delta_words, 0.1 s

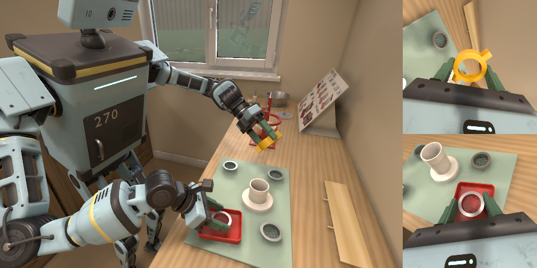R 44 485 375, 72 68 13, 17 1 -99, 58. L 219 369 592, 56 57 -61, 24 -81 -54, 68. Base. Camera 537, -1 49 87, 100 3 0

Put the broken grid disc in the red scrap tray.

R left 1 down 11 near 1 tipaway 0 close 14 L right 0 close 9 B500500500
